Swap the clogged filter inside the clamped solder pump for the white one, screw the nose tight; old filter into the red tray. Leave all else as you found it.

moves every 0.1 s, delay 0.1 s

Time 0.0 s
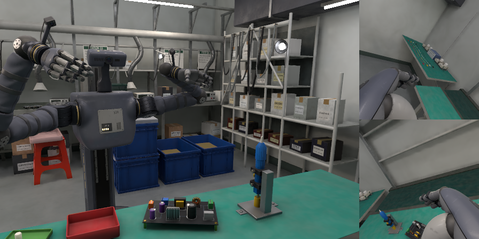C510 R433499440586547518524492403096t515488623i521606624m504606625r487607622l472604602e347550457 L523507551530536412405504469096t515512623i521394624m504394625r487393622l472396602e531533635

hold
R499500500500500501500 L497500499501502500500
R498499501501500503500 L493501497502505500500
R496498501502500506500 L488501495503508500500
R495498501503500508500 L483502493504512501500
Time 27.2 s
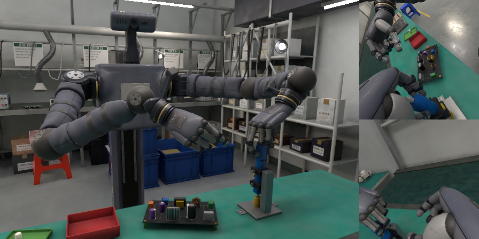C510 R523541409577556532538500408018t515524625i515570625m506544574r490540566l478539560e406551433 L555553423500600501589499546022t515472624i524435625m507435625r490460564l479461558e574514508

L501499501499450500500t501486497i499508498m499506498r500500497l501500497
L501499500499453500500t502485496i498508498m499507498r500500497l501500497
L500499500499456500500
L500499500499457500500i498509498r500500497l500500498e504485513
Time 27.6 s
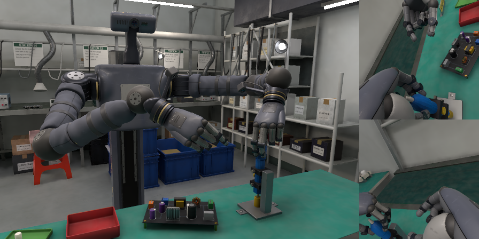C510 R523541409577556532538500408018t515524625i515570625m506544574r490540566l478539560e406551433 L555553423501600500536499593021t515472624i524435625m506436625r491460561l480461555e580511522

L500499500500457501500l500500498
L500499500500456501500
L500500499500454500500r499499498l500499498e495495486
L500500499500451500500
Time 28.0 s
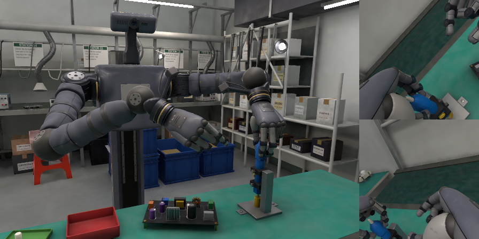C510 R523541409577556532538500408018t515524625i515570625m506544574r490540566l478539559e406551433 L555553423500600500462500593021t515472624i524435625m506436625r490460558l479460552e580506521

L500500500500447500500
L501500499500445500500r500499499l500499499
L501500499501445500500e476494457
L500500500501445500500
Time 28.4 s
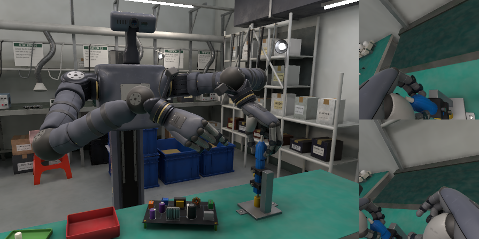C510 R523541409577556532538500408018t515524625i515570625m506544574r490540566l478539559e406551433 L555553423499600500410500545021t515472624i523436625m506436625r490459557l479459551e572505506

L500500500501444500500r500499499l500499499e468487459
L500500500501451500500e468476467
L500500500501462499500e473481476
L500499500500476500500e482489485
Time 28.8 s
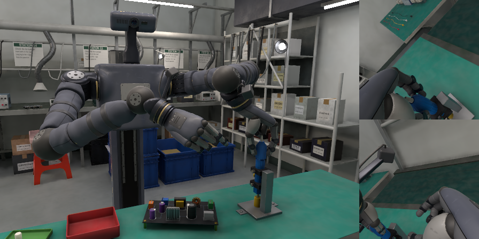C510 R523541409577556532538500408018t515524625i515570625m506544574r490540566l478539559e406551433 L555553423500600500403500474021t515472624i523436625m505436625r490458556l478458551e559498491

L500499500500490500500
hold
hold
hold
L500500500500502500500t501492498i499504499m500503499
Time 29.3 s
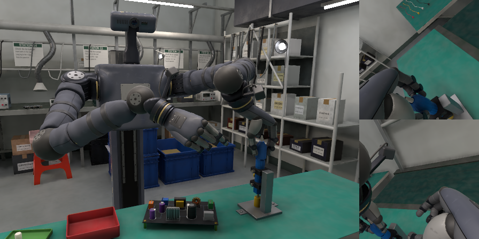C510 R523541409577556532538500408018t515524625i515570625m506544574r490540566l478539559e406551433 L555553423500600500406501466021t515472624i523436625m505436625r490458556l478458551e557497490

L500500500500503500500t500501500i500501500m500501500e500493502
L500499500500503501500t500502500i500498500m500499500e500491503
L500499500500505501500t500502500i500497500m500497500e502493504
L500500500500513500500t500503500i500496500m500496500
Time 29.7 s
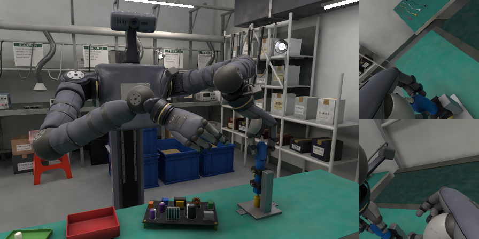C510 R523541409577556532538500408018t515524625i515570625m506544574r490540566l478539559e406551433 L555553423500600500404500471025t515475624i523434626m505435625r490458556l478458551e557494491

L500500500500524500500t500505500i500494500m500494500r500501502l500501501
L500500501500538500500t500503500r500503503l501502505e521493526
L500499501499549500500m501497500r500501506l500501504
L500500501499553500500r500501504l501502504
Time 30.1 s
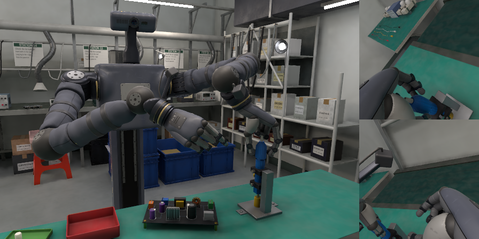C510 R523541409577556532538500408018t515524625i515570625m506544574r490540566l478539559e406551433 L555553423500600500403500525035t515478624i523428626m506429625r490460559l478460554e566492501

L500500500500553500500r500500503l500501504
L500500500500553500500m500499500r500500502l501501504
L500500500500553501500r500500502
L500500500500549501500r500500502e515511530
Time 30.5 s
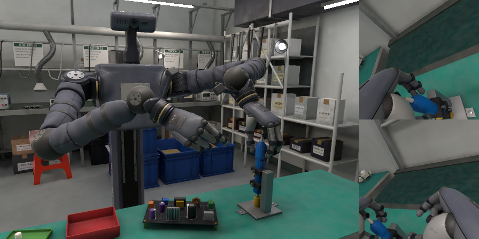C510 R523541409577556532538500408018t515524625i515570625m506544574r490540566l478539559e406551433 L555553423500600501452499588035t515478624i523428626m506428625r490460563l479461558e577496518

L501499500499544501500r500500502l500500501
L501500500499541501500r500500502
L501500500500539500500
L501500499500538500500
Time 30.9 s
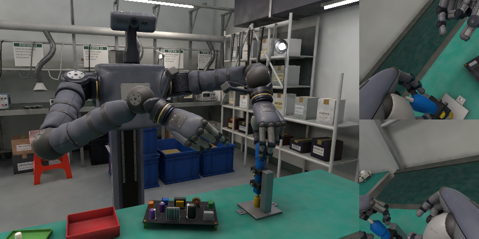C510 R523541409577556532538500408018t515524625i515570625m506544574r490540566l478539559e406551433 L555552423500600501514499599036t515478624i523428626m506428625r490460565l479461559e580501524

L500500499500540500500e499524490
L500500500500543500500e496534482
Re500499500 L500501500500546500500t500496500i500506500m500505500e490532472
L501501500500550500500
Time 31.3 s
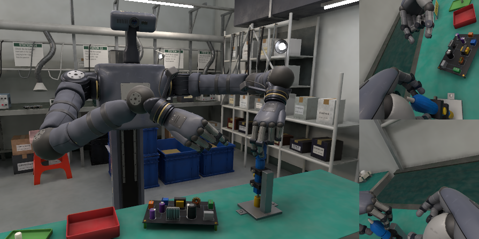C510 R523541409577556532538500408018t515524625i515570625m506544574r490540566l478539559e406551433 L555552423500600500570500571034t515478624i524429626m506429625r490460566l479461559e578513516

L500500500500550500500t500496500i500506500m500505500
L499499500499540500500t500496500i500501500m500505500
L499500501500524500500m500505500
L500499501500500499500t500502500m500505500
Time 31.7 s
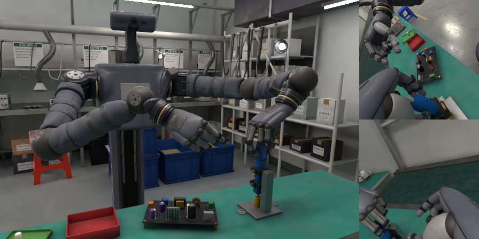C510 R523541409577556532538500408018t515524625i515570625m506544574r490540566l478539560e406551433 L555553423499600500598501521025t515474624i524433626m506435625r490460566l479461559e569515501

L501499500500478499500t500499500i500502500m500501500
L501499501500460499500t500491498i500506498m500503498r500499499l500500499e523499537
L501499501500450500500t501485497i499509498m500506497r500500497l501500497
L501498501499450501500t502483495i499509497m500509496
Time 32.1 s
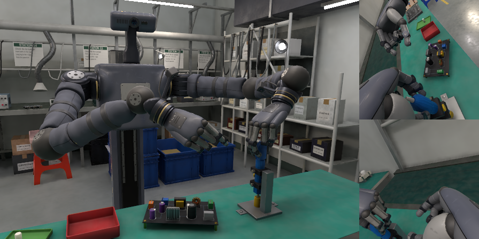C510 R523541409577556532538500408018t515524625i515570625m506544574r490540566l478539559e406551433 L555553423501600501575499566022t514472624i524435625m506435625r490460564l479461558e577515514

L500498500499453500500i498510498r500500497e511489528
L500498500500456500500m499510496r500500497l501500497
L500498500499457500500
L500498500499457500500i499510497r500500497
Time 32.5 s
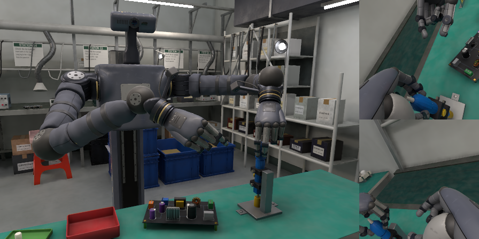C510 R523541409577556532538500408018t515524625i515570625m506544574r490540566l478539560e406551433 L555552423500600501516499599021t515472624i524435626m506436625r491460561l480461555e581510523

L500499500500455500500m500508497r500500497l500500498
L500499500500453500500
L500498500500450500500
L500497500500447500500t502484496r499499498l500499499
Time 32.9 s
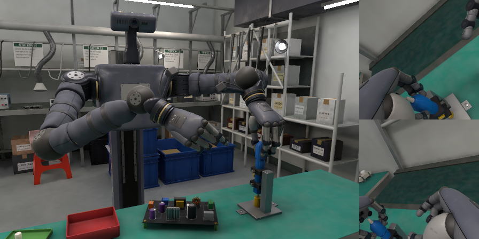C510 R523541409577556532538500408018t515524625i515570625m506544574r490540566l478539560e406551433 L555552423500600501448499585021t515472624i524436626m507436625r491460558l479461553e578507517

L500497500500445499500
L500496500500444499500e474493456
L499496500500445500500t503483495i498508497r500498499l500499499e471489458
L499497500500446500500e468482461
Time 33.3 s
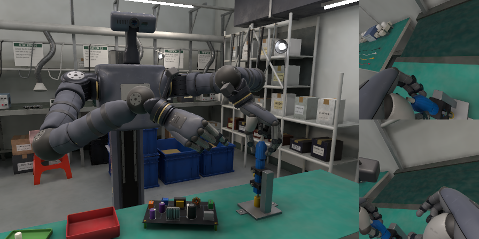C510 R523541409577556532538500408018t515524625i515570625m506544574r490540566l478539560e406551433 L555552423500600500402500519022t514473624i524436625m507436625r490459557l479460552e568505500

L499496500500454500500e470478469
L500496500500466500500e475480477
L500496500500480500500e485488488
hold
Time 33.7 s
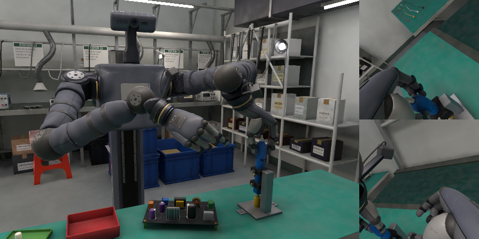C510 R523541409577556532538500408018t515524625i515570625m506544574r490540566l478539560e406551433 L555552423500600500406500467022t515473624i524436625m506436625r490458556l478459551e558498490

hold
L500497500500502500500t503485496i499507498m499507497r500499499l500499500
L500497500500503500500t501494499i500503499m500503499r500499500e500494502
L500498500500503500500t500501500i500499500m500499500r500501500l500501500
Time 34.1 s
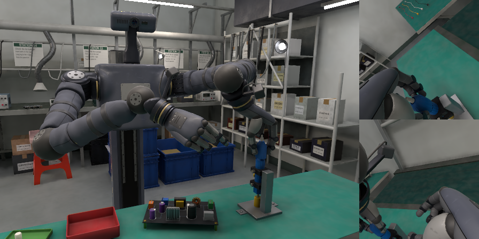C510 R523541409577556532538500408018t515524625i515570625m506544574r490540566l478539559e406551433 L555552423500600500405500468022t515473624i524436625m506436625r490457556l478458551e558497490

L500499500500505500500t500502500i500498500m501498500r500501500l500501500
L500500500500514500500t500503500i500497500m500497500
L500501500500524500500t500503500i500496500m500496500
L500502500500537501500t500504500i500495500m500493500r500501502l501501503e521495525
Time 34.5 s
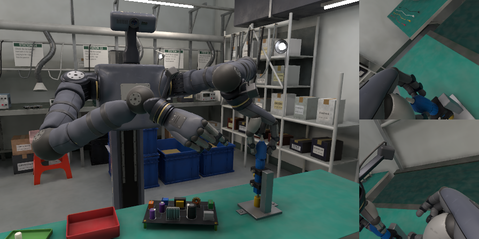C510 R523541409577556532538500408018t515524625i515570625m506544574r490540566l478539559e406551433 L555552423501600500401501488029t515476624i524432625m506433626r490458556l478459551e561496494

L500502501500548501500t500502500i500496500r500501506
L500501501500553500500m500497500r500501505l501501506e529500540
L500500501500554500500
L499500501500554501500r500500502e524507541
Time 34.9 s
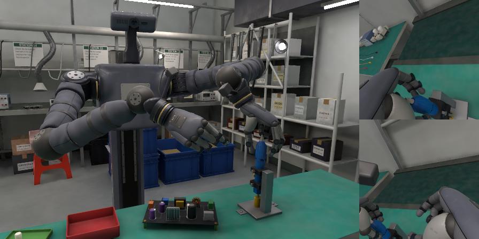C510 R523541409577556532538500408018t515524625i515570625m506544574r490540566l478539560e406551433 L555552423500600501421500561035t514478624i524429625m506428626r490460561l479461557e573495510

L499501501500553501500r500500502l500500502
L500500500499549500500l500500502
L501501500499544501500r500500502e509509520
L501501500500541501500r500500502
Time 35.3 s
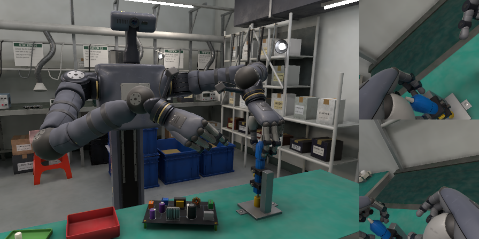C510 R523541409577556532538500408018t515524625i515570625m506544574r490540566l478539560e406551433 L555552423501600501491500600035t514478624i524429625m506428626r491460564l479461559e579499523

L500500500500540501500
L500500500500540501500r500500502
L501500499499542500500e499526489
L500500499499544500500e495535479
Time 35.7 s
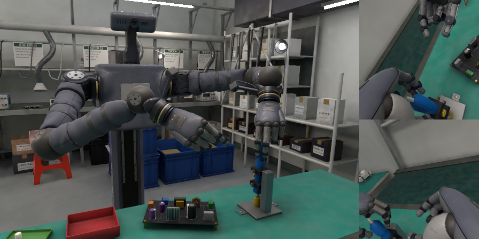C510 R523541409577556532538500408018t515524625i515570625m506544574r490540566l478539559e406551433 L555552423500600500551500586035t514478624i524429625m506428626r491460566l479461559e580507522

Re500500500 L500501500500546500500t501495500i500505500m500506500e488531470
L500501500500550500500
L499500500500549500500t500495500i500505500m500506500
L499500500500539499500t500496500i500505500m500506500
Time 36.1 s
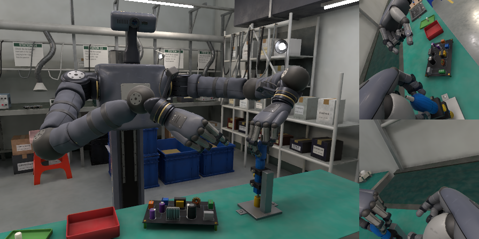C510 R523541409577556532538500408018t515524625i515570625m506544574r490540566l478539559e406551433 L555552423499600500592501538026t515474624i524433625m506433626r491460566l479461559e573516506

L500499500500522499500t500501500i500505500m500506500
L500499500500498499500i500503500m500501500
L501500501500475499500t499493498i499502499m500503498r499500499
L502499501500458499500t500485496i499504498m500505497r500500497l500500498e524499541
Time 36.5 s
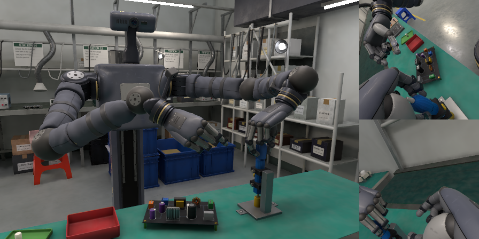C510 R523541409577556532538500408018t515524625i515570625m506544574r490540566l478539559e406551433 L555552423500600500593500537024t515475624i524436626m506436626r490460566l479461559e572516505

L501498501500450500500t502480495i498507498m499509496l501500497
L500498500500450500500t502483495r500500497
L500498500499453500500t502485496i498509498r500500497l501499497
L500498500499455500500i499509497
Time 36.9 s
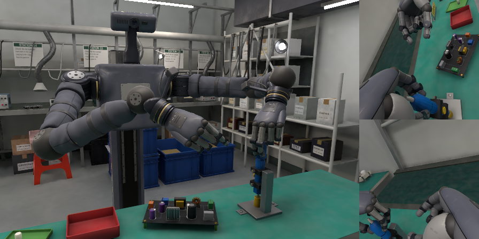C510 R523541409577556532538500408018t515524625i515570625m506544574r490540566l478539559e406551433 L555552423500600501544499590021t515471624i524435626m506436626r490460562l479461556e580513521

L500498500499457500500r500500497l500500498e504487512
L500498500500457500500r500500497l500500498
L500498500500455500500
L500498500500454500500r500499497l500499498
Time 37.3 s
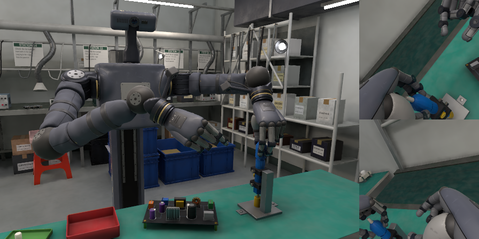C510 R523541409577556532538500408018t515524625i515570625m506544574r490540566l478539559e406550433 L555552423500600501480499598021t515472624i524435625m506436626r491460559l479460553e580509522

L500498499500451500500
L500497499500447500500
L500496500500445499500r499499499l500499499
L500496500500444499500e474494457
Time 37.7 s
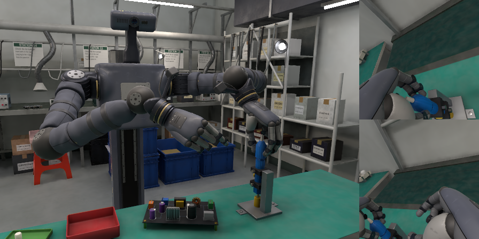C510 R523541409577556532538500408018t515524625i515570625m506544574r490540566l478539560e406550433 L555552423500600500417499555021t515472624i524436625m506436625r490459557l479459552e574508508

L500496500500444500500e470485458
L500496500500446500500t501483495i498507498r500499499e467474462
L500496500500456499500e470475470
L500495500500467499500e476482479
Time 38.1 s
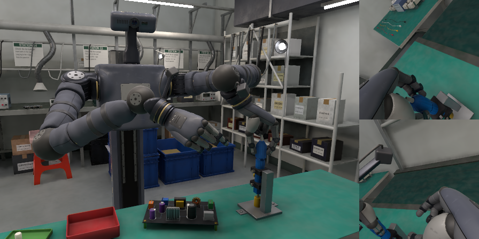C510 R523541409577556532538500408018t515524625i515570625m506544574r490540566l478539560e406551433 L555552423501600500403501476021t515472624i523435625m506436626r490458556l478458551e561500493

L500495500500481500500e486489489
hold
hold
hold
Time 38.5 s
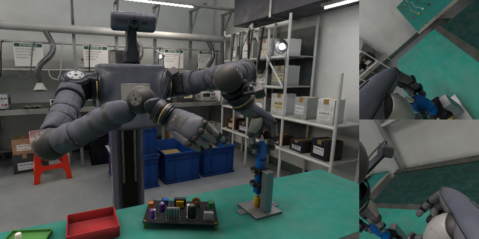C510 R523541409577556532538500408018t515524625i515570625m506544574r490540566l478539559e406551433 L555552423501600500406501466021t514472624i523436625m506436626r490458556l478458551e557497490

L500496500500501501500t501491498i500504499m500505498
L500497501500503501500t500499500i500501500m500501500e501495502
L500498501500504500500t500501500i500499500m500499500e501493503
L500499500500505500500t500502500i500497500m500497500
L500501500500513500500t500503500i500496500m500496500
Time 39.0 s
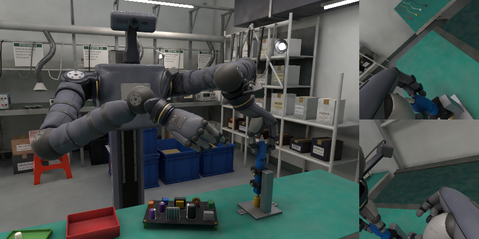C510 R523541409577556532538500408018t515524625i515570625m506544574r490540566l478539559e406551433 L555551423500600500405500470025t514474625i524435625m505435626r490458556l478458551e558496491

L500502500500524500500t500505500i500494500m500493500r500501502l500501501
L500502501500538500500t500504500r500501504
L500501501500549500500m501497499l500502505e527495535
L500500501500553501500t501500500r500501507l500501503
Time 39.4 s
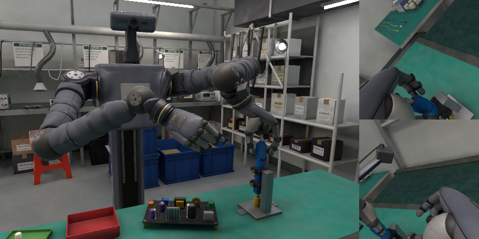C510 R523541409577556532538500408018t515524625i515570625m506544574r490540566l478539560e406551433 L555552423500600500401500515035t514479625i524429625m506428626r490459559l478459552e567494501

L499500501500553501500r500501505l501502504
L500501501500554500500r500501505l501501503e524507542
L500501500500553500500
L500500500500548501500
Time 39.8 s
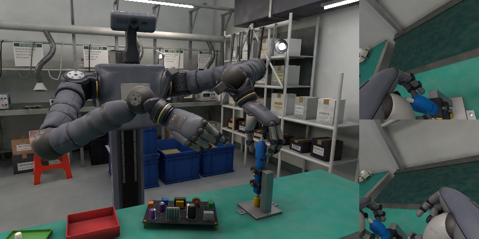C510 R523541409577556532538500408018t515524625i515570625m506544574r490540566l478539559e406551433 L555552423501600501443500582035t515478625i524428625m506428625r490460565l479461557e577497518

L500500500500544501500l500500502
L500500500499541501500e506509513
L500501500499540501500
L501500500500540500500
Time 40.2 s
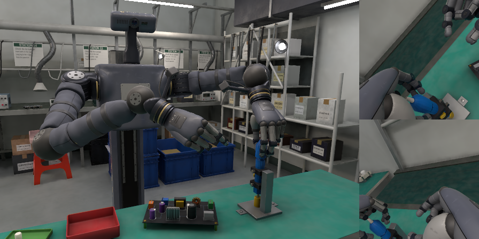C510 R523541409577556532538500408018t515524625i515570625m506544574r490540566l478539559e406551433 L555552423500600500506500600035t515478625i524428625m506428625r490460566l479462559e580502524

L501500499500542500500e499527489
L500500499500544500500e495535479
Re500501500 L500502501500546500500t500494500i500505500m500505500e489531470
L500501500500550500500
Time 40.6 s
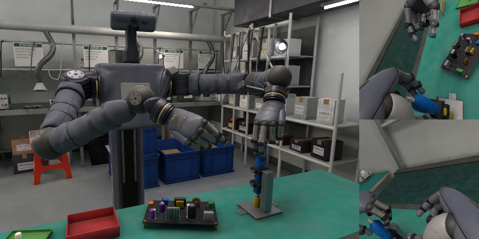C510 R523541409577556532538500408018t515524625i515570625m506544574r490540566l478539559e406551433 L555552423500600500572500570033t515477625i524429625m506429625r490460566l479461559e578514515

L500500500500549500500i500505500m500505500
L499499500500540500500t500495500i500505500m500505500
L499499500500522499500t500495500i500501500m500505500
L500499500500498499500t499498500i500501500m500501500
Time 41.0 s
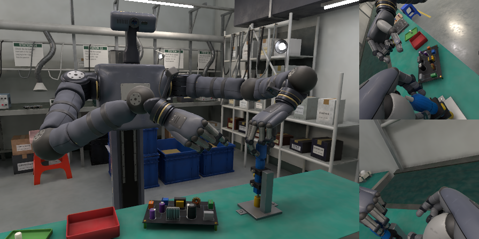C510 R523541409577556532538500408018t515524625i515570625m506544574r490540566l478539559e406551433 L555552423499600500598501522024t516473625i524434626m506435625r490460566l479461559e569515501

L501499500500475499500t500491498i499503499m500502499r500500499l500499499
L501499501500458499500t500485495i499507498m500505497r500500497l501500497e524500540
L500498501500450500500t501484495i499508498m499507497l501499497
L500498500499451500500t502484495i499509498m499508497r500500497
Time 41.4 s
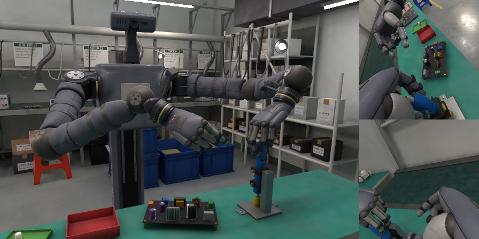C510 R523541409577556532538500408018t515524625i515570625m506544574r490540566l478539559e406551433 L556552423501600501579499561022t515471624i524434625m507434625r490460564l479461558e577515515

L500498500499453500500r500500497l501499498e512489528
L500498500499455500500l500500498
L500498499499457500500r500500497l500500498
L500498499500457500500
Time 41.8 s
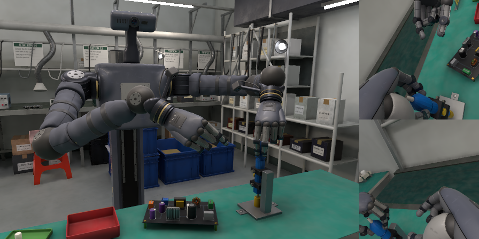C510 R523541409577556532538500408018t515524625i515570625m506544574r490540566l478539559e406551433 L555552423501600500521500598021t515471624i524434626m506435625r490460561l479460555e581511524

L500498499500455500500r500499497l500499498
L500498499500454500500
L500498499500450500500
L500497499500446500500r500499498l500499498
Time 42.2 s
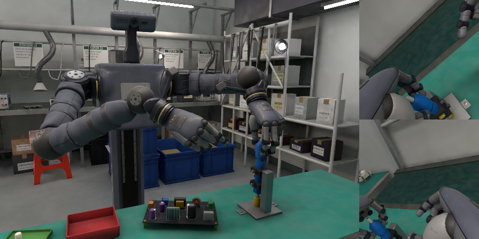C510 R523541409577556532538500408018t515524625i515570625m506544574r490540566l478539559e406551433 L555552423500600501455499589021t515471624i524435626m506436625r490459558l479459553e578508517

L500496499500445500500e479492460
L501496499500445499500e474492457
L500496500501444499500t502483495r499499499e469487456
L500496500501445500500e467475462
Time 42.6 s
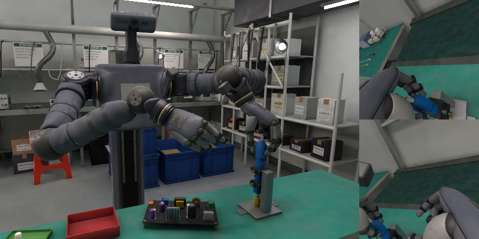C510 R523541409577556532538500408018t515524625i515570625m506544574r490540566l478539559e406551433 L555552423500600500404500527021t515472624i524436625m506436625r490459556l478459551e568505499

L500496500501455500500e470476470
L500495500501467499500e476482480
L500495501500481500500e486490488
L500496501500493500500e495496496
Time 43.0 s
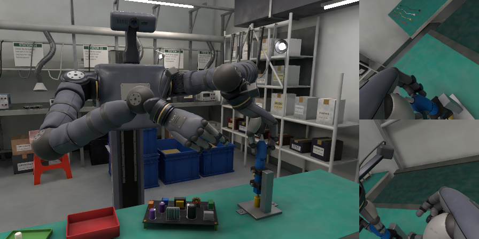C510 R523541409577556532538500408018t515524625i515570625m506544574r490540566l478539559e406551433 L555552423500600500405500468021t514472624i524436625m506435625r490458556l478459551e558498490

R500499501 Le498497499
Lt504482495r500499500
hold
Lt503486496i499505498m500505497
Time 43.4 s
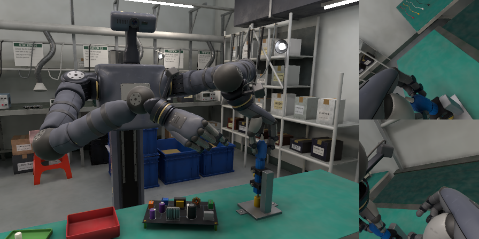C510 R523541409577556532538500408018t515524625i515570625m506544574r490540566l478539560e406551433 L555552423501600500406500466021t514472624i524436626m506436625r490458556l478459551e558497490

L500496500500501500500t501495499i500502499m500502499
L500497500500503500500t500501500i500499500m500499500r500501500e500494502
L501498501500503501500t500502500i500498500m500498500e501494502
L500499501500504501500t500503500i500497500m500497500
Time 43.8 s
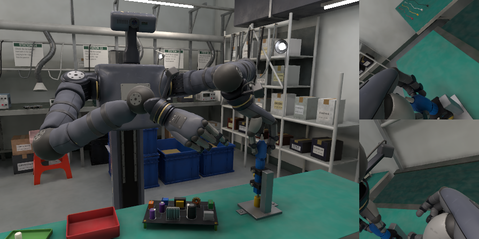C510 R523541409577556532538500408018t515524625i515570625m506544574r490540566l478539560e406551433 L555551423501600500405500468024t514474625i524435625m506434625r490458556l478459551e558496491

L500501500501513500500t500503500i500496500m500496500
L500502500501523500500t500505500i500494500m500495500r500502502l501502502
L500502501500536501500t501503500i500496500r500501506l501502505
L500501501500548501500r500500505l501502505e526495533
